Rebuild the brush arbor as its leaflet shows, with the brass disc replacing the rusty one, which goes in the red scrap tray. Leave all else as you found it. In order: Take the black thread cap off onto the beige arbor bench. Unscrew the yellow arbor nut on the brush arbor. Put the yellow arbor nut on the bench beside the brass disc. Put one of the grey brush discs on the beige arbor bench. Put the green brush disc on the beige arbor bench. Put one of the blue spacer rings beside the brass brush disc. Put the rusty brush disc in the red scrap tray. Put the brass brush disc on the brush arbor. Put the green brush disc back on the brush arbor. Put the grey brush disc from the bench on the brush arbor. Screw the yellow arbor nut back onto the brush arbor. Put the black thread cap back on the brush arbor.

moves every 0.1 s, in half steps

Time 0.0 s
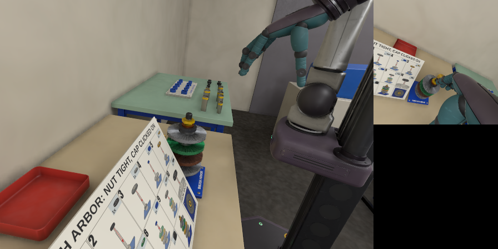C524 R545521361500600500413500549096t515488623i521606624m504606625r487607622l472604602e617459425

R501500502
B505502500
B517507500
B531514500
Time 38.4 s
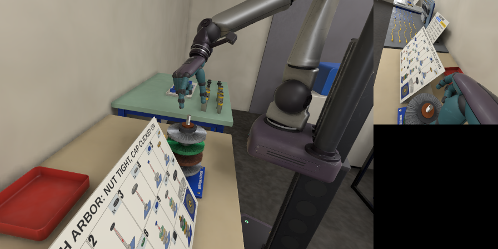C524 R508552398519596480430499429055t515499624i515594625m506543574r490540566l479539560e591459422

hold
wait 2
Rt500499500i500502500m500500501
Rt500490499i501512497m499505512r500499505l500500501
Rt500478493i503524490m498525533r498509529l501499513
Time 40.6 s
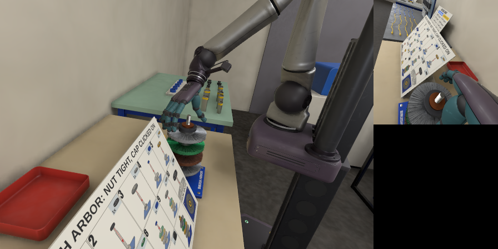C524 R509573398519596480430499429096t515479616i521618615m504621615r488625609l471621589e575463412

R502538501t500491495i500506497m500504499
R502520501
Ri500507496
Ri500503499
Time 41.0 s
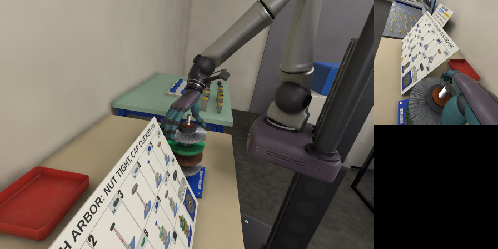C524 R509578398519596480430499429096t515471612i521623612m504624614r488625609l471621589e571464410

Ri500501500
Rt500499500
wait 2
R502498499
hold
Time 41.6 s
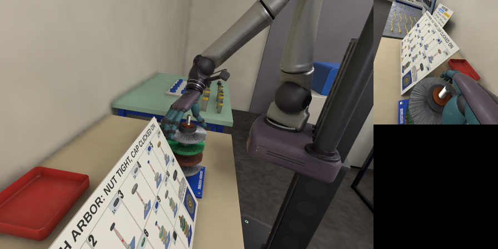C524 R509578398519596480430499429096t515469612i521624612m504624614r488625609l471621589e571464410

hold
Rt500505503i500494504m500495504r500495504l501495505
hold
Ri500494504m500494504l501495505
Ri500495503m500494503r500495504l500495504
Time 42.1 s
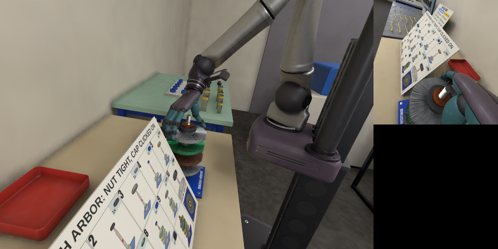C524 R509578398519596480430499429096t515474615i521619616m504620617r488620613l472616593e571464410

Rt500501501i500501500m500495504r500495503l500495504
Rt500501501i500501499m499500500r500495503l500495504
Rt500503502m500501499r500495503l500495504
Rt500504502r500496503l500495504
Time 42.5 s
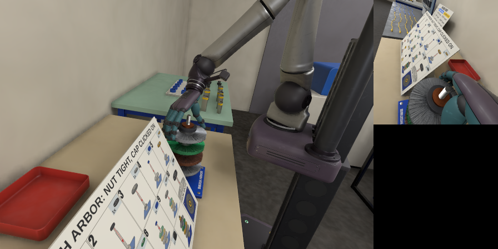C524 R509578398519596480430499429096t515476616i521620615m504619618r488615617l472610598e571464410

Rt500505503r500496503l500496503
Ri500501500r500501499l500494504
Rt500503502l500495503
Rt500503501
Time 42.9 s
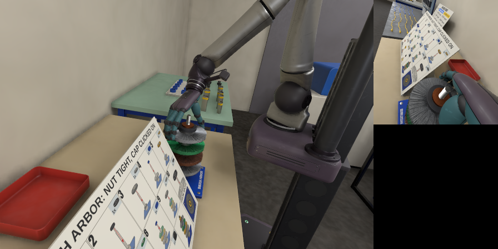C524 R508578398519596480430499429096t515481619i521621615m504619618r487615617l471603603e571464410

Rt500502501l501500500
Rt500505503l500502499
Rt500503502
Rt500505502
Rt500511502i500493503m500496501r500499500l500506496
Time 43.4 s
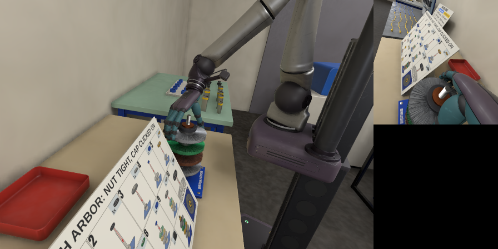C524 R509578398519596480430499429096t515483621i521621615m504619618r487616616l471605602e571464410

Rt500522504i500488505m500492502r500497501
Rt501531504i499484506m500489503r500495502
Rm500489503
Rt500528504i499485506
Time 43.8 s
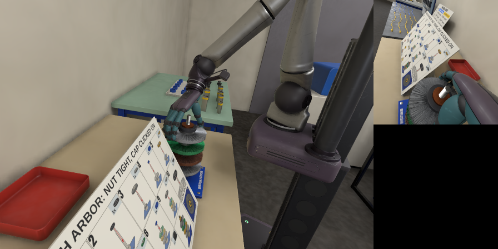C524 R509578398519596480430499429096t515488621i521618616m504618618r487615617l471610598e571464410

Rr501495502
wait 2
R502494499
R502486499
R502478501
R502466501
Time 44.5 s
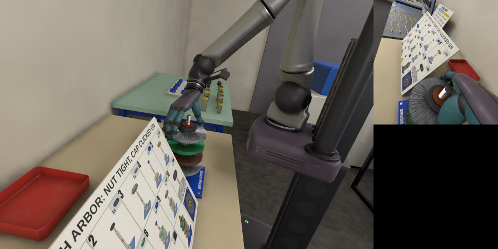C524 R509577398519596480430499429096t515487621i521618617m504618618r487614617l471610598e572464410

R502448501
R502426501
R502408501
R501400502
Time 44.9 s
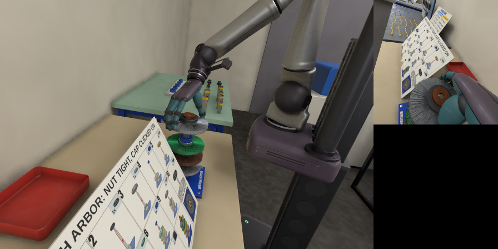C524 R509568398519596480430499429096t515487621i521618617m504618618r487614617l471610598e580461415

R499402502
R490408503t500529504i499487504m501490502
R465426510500504500500
R436448516500506500500e466506470
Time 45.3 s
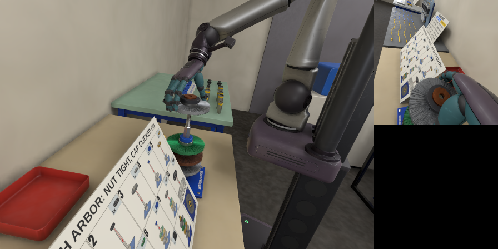C524 R507553398519596480430499429096t515487621i521618616m504618618r487614617l471610598e589459421

R403480524500508500500e414518439
R381510526500510500500e379532427
R373538528501510502500e360546432
R375560530499512502500e357558445
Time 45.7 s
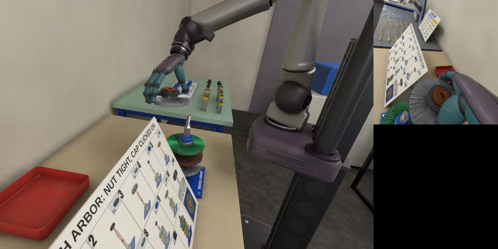C524 R490553402518596479426500433096t515487621i521618616m504618618r487614617l471610598e573463411

R387578528499510502500
R397592525499512502500
R409606522501512502500
R421616521501512502500
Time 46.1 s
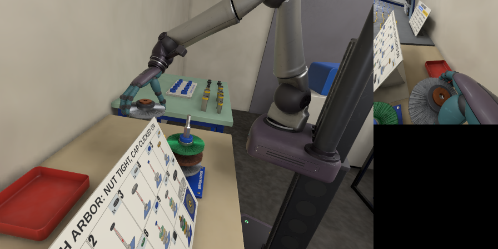C524 R472567406517596478422499437096t515487621i521618616m504618618r487614617l471610598e552474405

R432624517501512502500e396578494
R444630516499512502500e403582497
R456636513499512502500
R467640509501512502500
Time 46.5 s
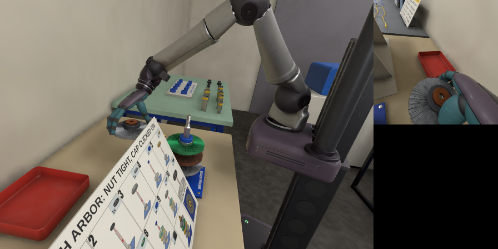C524 R462588408516596477419499442096t515487621i521618616m504618618r487614617l471610598e536486405

R479638508501512502500e429582506
R487634506501510502500e437580506
R495618504501508502500e447574505
R499596502
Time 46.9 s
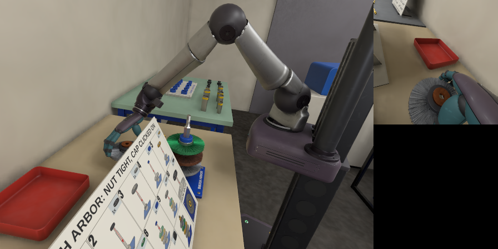C524 R458610409515596476416499446096t515487621i521618616m504618618r487614617l471610598e525499406

R502568501
R502544501501502502500
R502524501
hold
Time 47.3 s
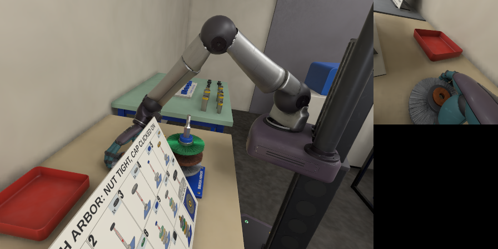C524 R458620409514596476415499448096t515487621i521618616m504618618r487614617l471610598e521505407

hold
Rt499528504m501489503r502495502
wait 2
R504500501t499514503i499494502m501494501r500497501
R504500501500498500500t501500500i499500500m499500500r499500500
R504498499t500498499i500502498m500502498r500502498l500502498
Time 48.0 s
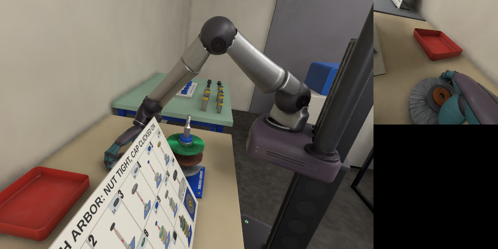C524 R458620409513596476415498447096t515486621i521619615m504619618r487615617l471611598e521505407

R502494501500500500500t500496498i500504497m500504497r500504497l500504497
R502478501t501490495i500507494m500507494r501510492l500510490
R502458501t499486493i500507495l499509491
R502428499t498489494i500502499m500502498r500506496l500506495e528458490
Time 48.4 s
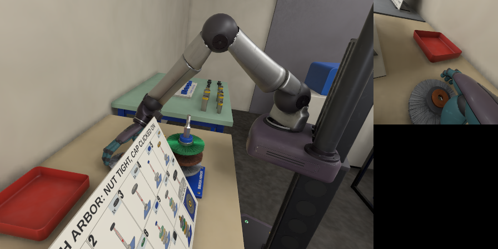C524 R458617409513596476415499448096t515474615i521626610m504626612r488624610l472617592e522504407

R504402499t500493496i500498502l499504496e538444489
R508378500499496498500e549432490
R516366499498492499500t501498498e557426494
R528360496498490499500e565424496
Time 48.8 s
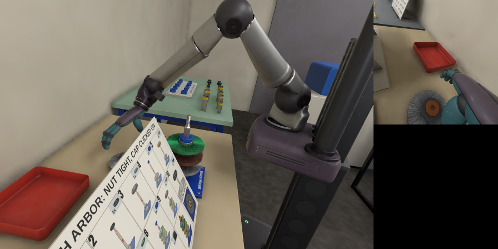C524 R459598409514596476416499446096t515469612i521623612m504625613r487625610l471621589e529494406

R540362493498488499500e572424498
R553366489497488497500e580424498
R563370488497488497500e588424502
R575376485497488497500e595424504
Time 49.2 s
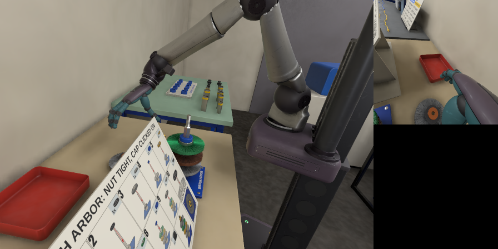C524 R467577407516596475419499441096t515469612i521623612m504625613r487625610l471621589e541481405

R585382484497488497500e602426508
R596392481497488497500e610430514
R604400478499488496500e618434520
R612410476499488496500e625438530
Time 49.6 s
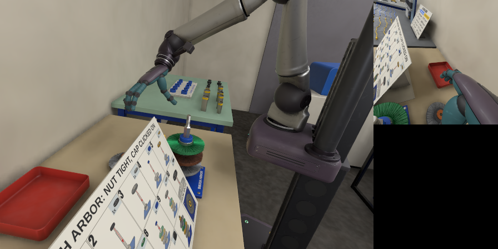C524 R482560404519595475423499436096t515469612i521623612m504625613r487625610l471621589e559469407

R618418474497488497500e631444541
R620438476498488499500e630454552
R616458477498488499500
R600492479498490499500
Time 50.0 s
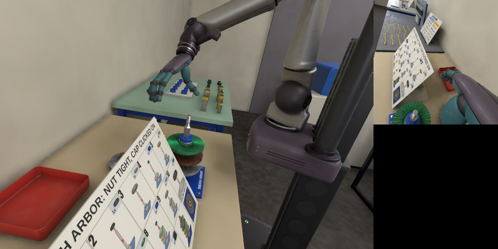C524 R500551400521595476427499431096t515469612i521623612m504625613r487625610l471621589e580461414

R580522483499492498500
R553554489499494498500
R529576494
R512590499
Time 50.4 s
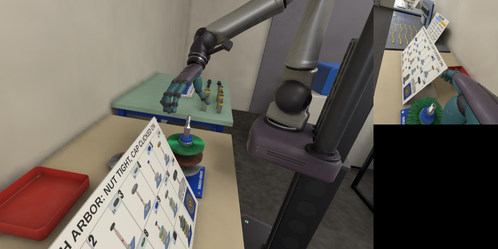C524 R509559398523594476430499429096t515469612i521623612m504625613r487625610l471621589e585460418

R504594501
R503596503e418526453
R503594503
R503594503500500500500
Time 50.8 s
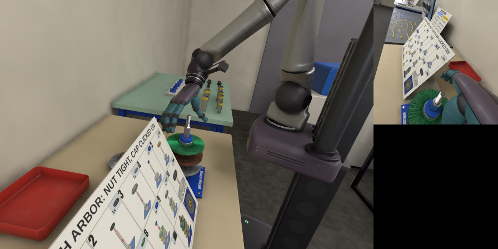C524 R509574398523594476430499429096t515469612i521623612m504625613r487625610l471621589e572463411

R502590501
R502580501
R502562501
R502538501
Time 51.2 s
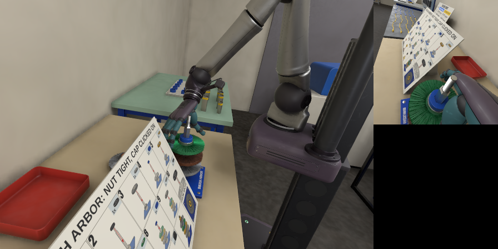C524 R509587398523594476430499429096t515469612i521623612m504625613r487625610l471621589e560469407

R502518501
hold
hold
hold
Rt500503503i500496504m500495504r500494504l501496505
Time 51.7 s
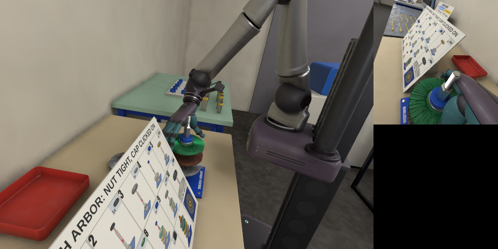C524 R509588398523594476430499429096t515469612i521623612m504625613r487625610l471621589e558470406

Rt500504503
Ri500495504r500494504l501495505
Rt500502501i500493504m500495503r500495503l500495505
Rt500502501i500497501m500495503r500496503l500495504
Rt500502501m500496503r500496503l500495504
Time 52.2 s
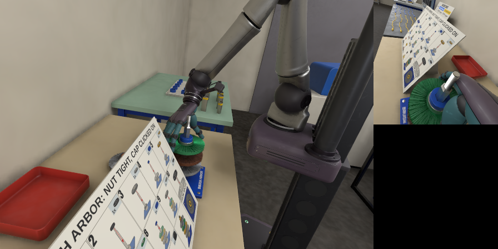C524 R509588398523594476430499429096t515475615i521618617m504618618r487616616l472611597e558470406

Rt500503502m500501499r500496503l500496503
Rt500504502i501500500m500501499r500496503l500495503
Rt500504503i500501500r500495503l500496503
Rt500504503r501500500l500496503
